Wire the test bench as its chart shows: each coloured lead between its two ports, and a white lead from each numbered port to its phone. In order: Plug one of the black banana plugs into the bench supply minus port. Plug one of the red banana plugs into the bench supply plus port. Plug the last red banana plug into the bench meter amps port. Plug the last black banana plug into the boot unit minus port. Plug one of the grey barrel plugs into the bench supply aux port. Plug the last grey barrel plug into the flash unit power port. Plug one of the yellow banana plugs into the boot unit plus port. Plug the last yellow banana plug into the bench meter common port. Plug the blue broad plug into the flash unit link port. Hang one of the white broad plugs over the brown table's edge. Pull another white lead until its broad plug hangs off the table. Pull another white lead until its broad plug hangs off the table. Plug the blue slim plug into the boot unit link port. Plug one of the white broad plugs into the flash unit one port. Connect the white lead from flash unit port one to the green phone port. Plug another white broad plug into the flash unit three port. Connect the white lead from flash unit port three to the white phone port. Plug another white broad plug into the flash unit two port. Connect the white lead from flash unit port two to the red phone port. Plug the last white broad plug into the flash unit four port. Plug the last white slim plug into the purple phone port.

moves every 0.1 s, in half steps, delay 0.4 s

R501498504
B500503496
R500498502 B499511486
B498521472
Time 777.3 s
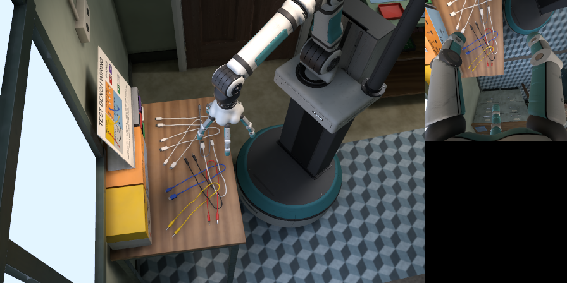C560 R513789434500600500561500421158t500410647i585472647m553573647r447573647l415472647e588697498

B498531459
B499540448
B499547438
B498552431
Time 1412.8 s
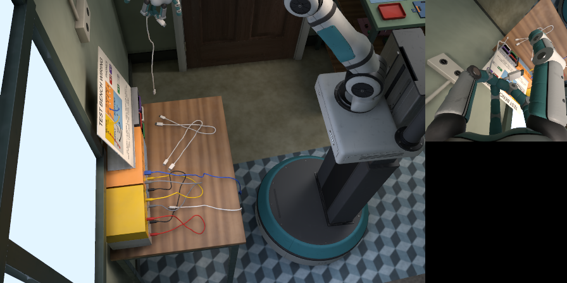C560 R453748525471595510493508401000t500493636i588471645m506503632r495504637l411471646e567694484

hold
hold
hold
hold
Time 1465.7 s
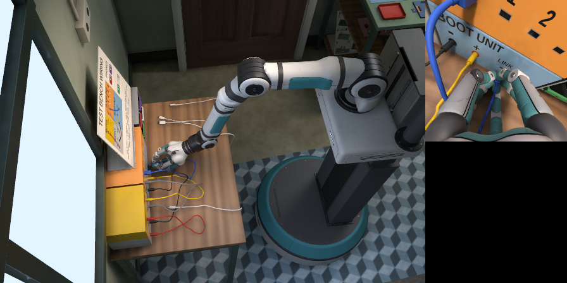C560 R444882450415548480503543590008t500490646i510497646m508512647r494509644l490496646e536757462

R492500503481506510500
R492498501483506510500
R494500501489504507500
R494498499
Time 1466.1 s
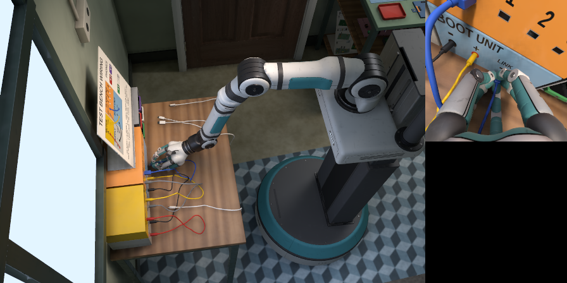C560 R443882450413546479504547588008t500490646i510497646m508512647r494509644l490496646e536760463

R492498499
R492500499
R490500501
R488500501
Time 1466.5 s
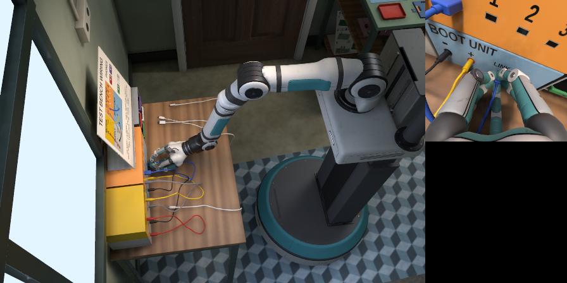C560 R441882450410539478504556583007t500490646i510497645m508512647r494509644l490496646e536764463

R488500499
R490498499
hold
hold
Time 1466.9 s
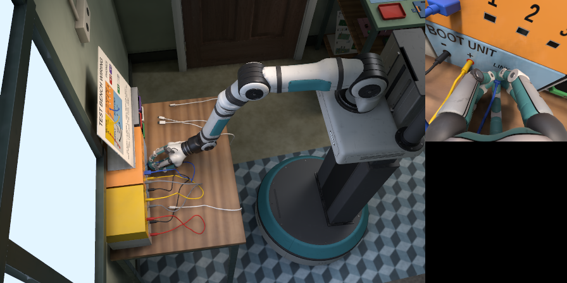C560 R440882450410539478504556583007t500490646i509497645m508512647r494508644l490496646e536764463

R486498498
R482500498
hold
hold
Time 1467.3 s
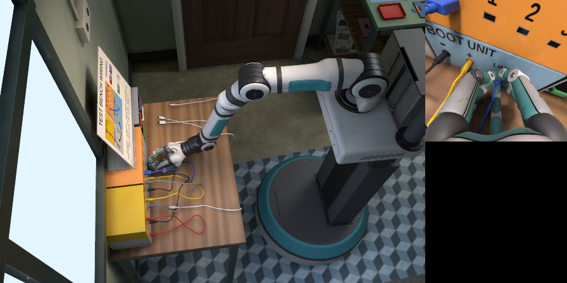C560 R440883450410539478504556583007t500490646i509497645m508512647r494509644l490496646e536765463

R484498500490500499500
R484498500484500498500
R482500500496500500500
R482500498512498501500
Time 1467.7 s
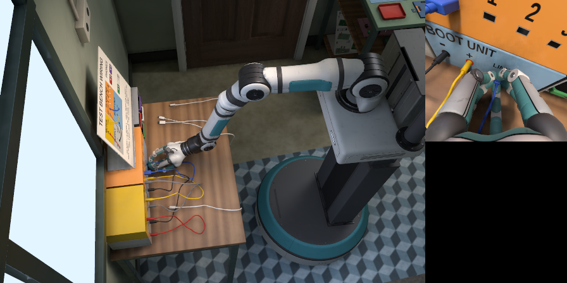C560 R440883450410539478504556583007t500490646i509497645m508512647r494509644l490497646e536765463

R480500496522500503500
R480500496520500502500
R486498498504500500500
R484498500488500499500
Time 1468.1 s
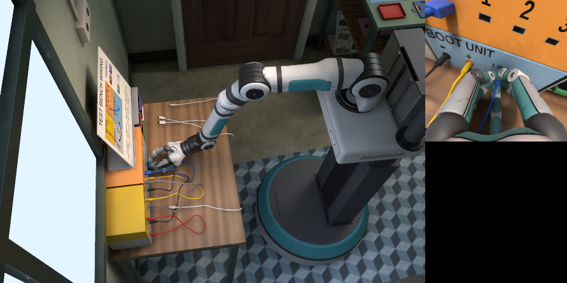C560 R440883450411538477504559581007t500490646i509497645m508511647r494509644l490497646e536766464

R484498500488500499500
hold
hold
R494498499
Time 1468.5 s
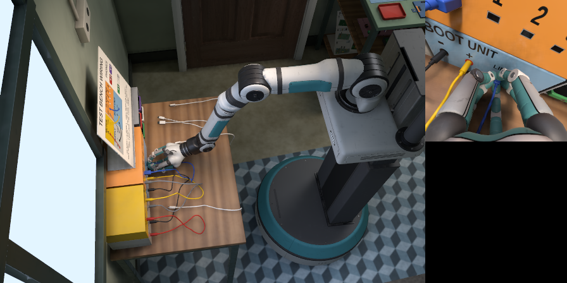C560 R439883450410539479504554584007t500490646i509497645m508512647r494508644l490496646e536766463

R502498500t500509495i488504493m491487492r506491494l514505492
R502498500t500503499i496501498m497495498r502497498l505502498
Rt500499500i500500499m499500500r500500499l500500499
Ri501500500m500500499r500500499l500500499
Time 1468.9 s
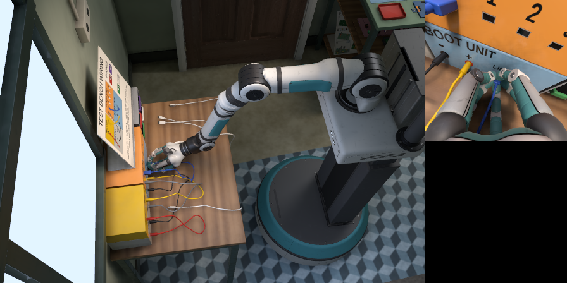C560 R439883450410539478504556583007t500490646i509497645m508512647r494509644l490496646e536765463

Rt500499499m500501499r500500499l500500499
Ri501500499r500500499l500500499
Rt500497500i502499500m501502500r499502500l498499500
Rt500493500i506498500m504505500r495507501l494498500
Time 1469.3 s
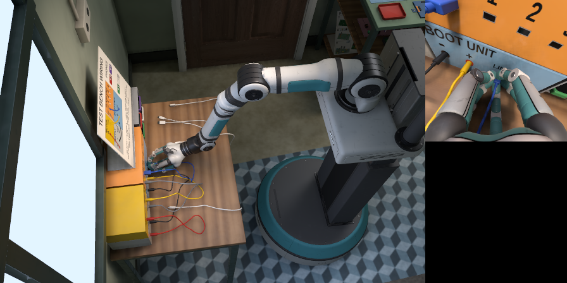C560 R439883450410539478504556583010t500488647i511497646m509513648r493510645l488496647e536765463

Rt500491500i508497501m506507499r493510501l492498500
R504498502m504504500r494508502
Ri505498501m502501500r494508502
Rr494507502
R506504503t500497500i506498501m501501500r493509502l497499500
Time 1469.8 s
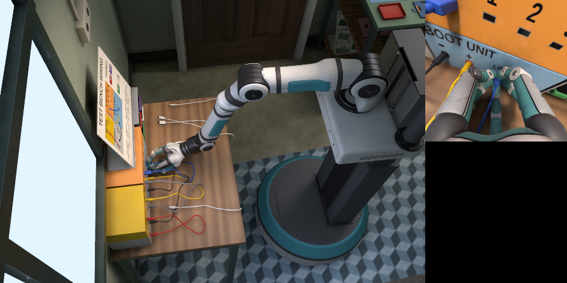C560 R439883450410539478504556583019t500483646i514495645m511516647r490513645l485495646e536765463

R516498504t500494501i510497502m503504500r490513502l494498501
R527492507i512496502r490513502
R541484511i506498500r491511501
R553472511498500498500i501500500r493508501l498499500
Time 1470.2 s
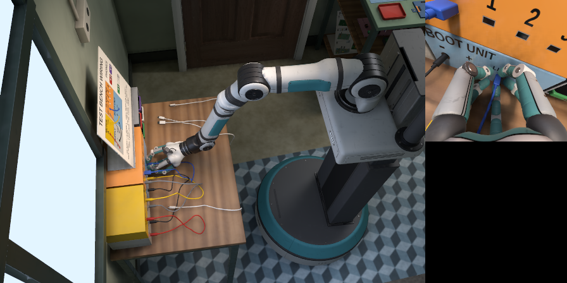C560 R439882450410539478504556583028t500478646i518494645m514519646r488517645l480494646e536764463

R563454510501500494500r497503501
R571436509501500490500i498501500r504495500
R581426516499500488500r506492500
R585422529498502486500i499500500r506492499
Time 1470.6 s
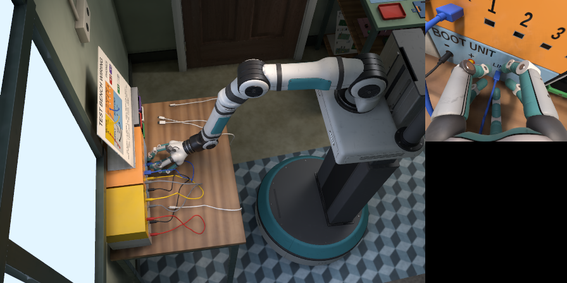C560 R444880451411539478504555583043t500473647i528491647m516522646r480528647l475492647e536760464

R580428554494506485500
R571436577490508487500
R565446593489510489500
R562450598489512489500
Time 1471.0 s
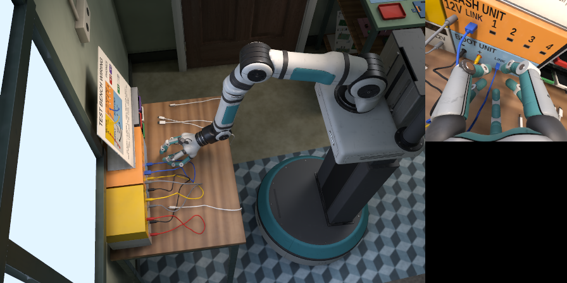C560 R459868453413545479508555583044t500472647i527492647m517523646r480528647l474491647e538740466

R562452600487514490500
R562450600489516493500
R562452598489516495500
R561452596491516495500
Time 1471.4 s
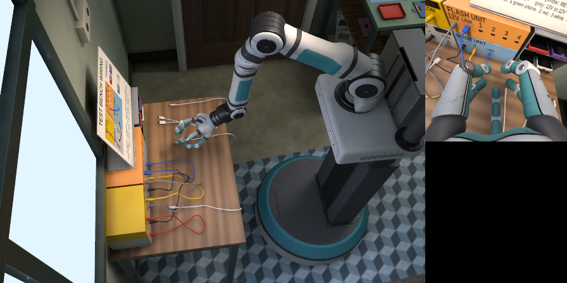C560 R474854468417552481518558579040t500472647i526491647m517523646r483523647l474491647e546721477

R555456592492516497500
R548460581492514497500
R535472557494510497500
R522482535498506500500
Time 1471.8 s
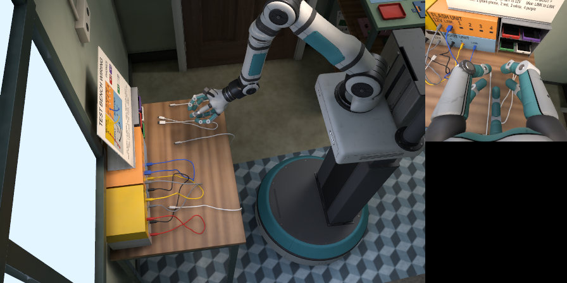C560 R489843493418556486532564570040t500472647i526491647m517523646r483523647l474491647e560706495

R510490515
hold
hold
hold
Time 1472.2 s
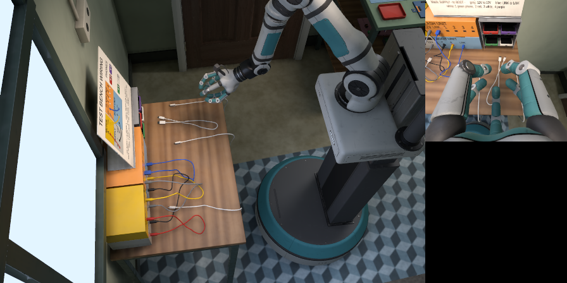C560 R497836507418557490538566564040t500472647i526491647m517523646r483523647l474491647e568701500

hold
hold
R504498499
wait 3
Rt500497501i504499501m502502501r499502501l496499502
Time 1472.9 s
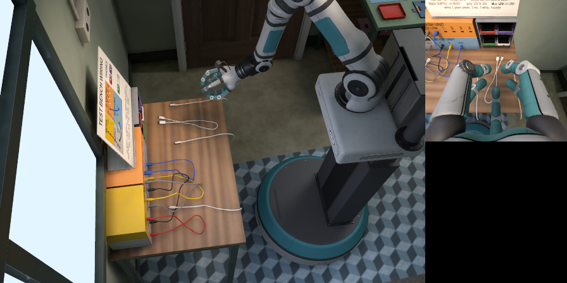C560 R498835509418557491539566564040t500472647i526491647m517523646r483523647l474491647e570700501

Rt500482505i523492505m510514505r490514505l477492506
Rt500459505i548484503m523532505r477532505l452484503
Rt500449500i568478491m528539501r472539501l432478490
Rt500457496i561480482m527538496r473537496l441481483
Rt500474494i543486479m518525494r482524494
Rt500487496
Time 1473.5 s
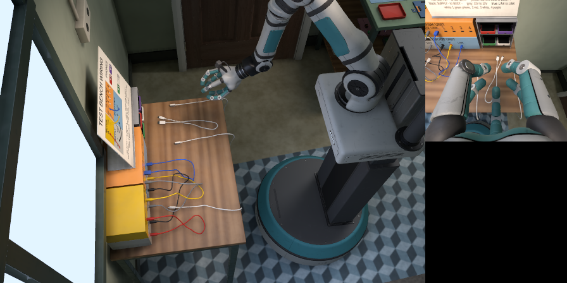C560 R499835509418557491539566564048t500468649i531490649m519525648r481526648l468490649e570700501

Ri512496491l488496491
Rr499502499l491497493
Rl492498494
Rt500501500i499500501l498500498
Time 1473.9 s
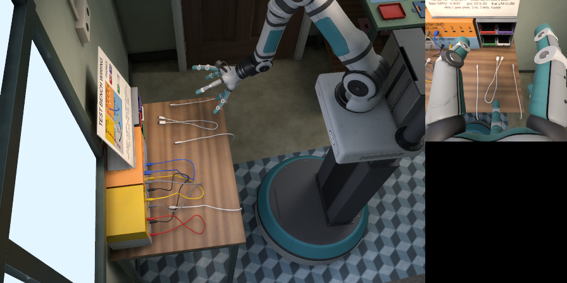C560 R499835509418557491539566564153t500414648i601467638m549568649r451568649l401468639e570700501

Ri492503506l506502505
Ri483506513l516505511
Ri477508515l521507513
Ri480507512l518506509
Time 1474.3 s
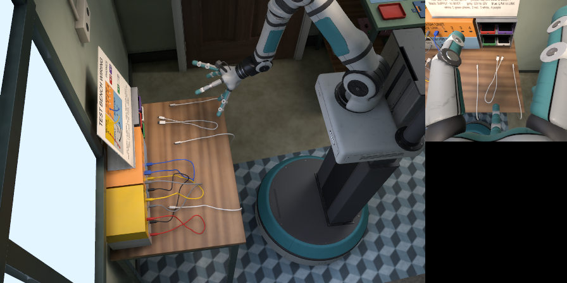C560 R499835509418557491539566564158t500409646i613463629m553573647r447572647l388464630e570700501

Rl509503503
Rl503501500
hold
hold
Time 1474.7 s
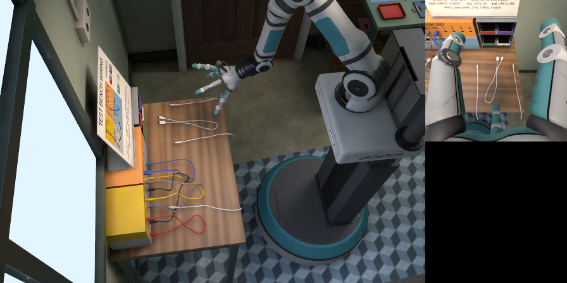C560 R499835509418557491539566564158t500410646i599468640m553573647r447573647l404469643e570700501

R508504497510494499500t500503500i496501500m498497500r502497500l503501500
R515512494524484501500t500507500i493502500m496494500r504494500l507502500
R528524487542468501500t500510500i490503500m494492500r506492500l510503500
R538532485560456501500t500511500i490503500m494491500r506492500l510503500
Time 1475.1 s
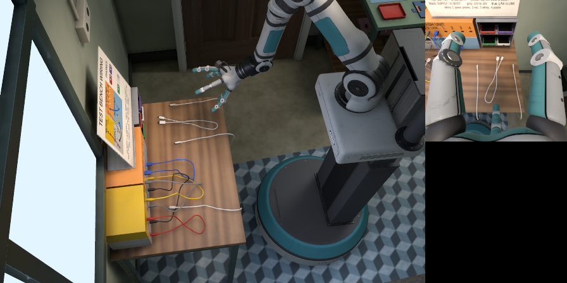C560 R499835509418557491539566564158t500410646i586472647m553573647r447573647l414472647e570700501

R542536483568450500500t500509500i490503500m494491500r506492500l510503500
R542538483570446501500t500507500i490503500m494491500r506491500l510503500
R542538483568444500500t500505500i490503500m493491500r506491500l510503500
R542538483568444500500t500505500i490503500m493491500r507491500l510503500
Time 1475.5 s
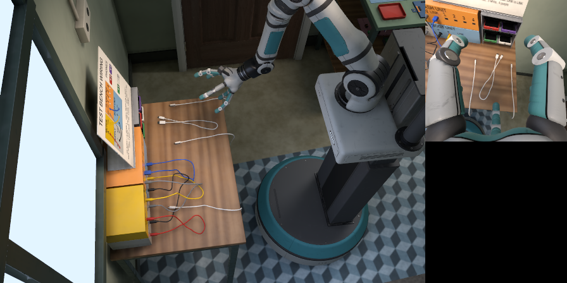C560 R502838508419558491529554579150t500417647i579474647m549567647r451567647l421474647e569702502

R542538483568444500500t500506500i490503500m493491500r507491500l510503500
R543540481568442500500t500507500i490504500m493491500r507491500l510504500
R543540481566442500500t500508500i489504500m493491500r507491500l510504500
R542538483564442502500t500509500i489504500m493490500r507491500l511504500
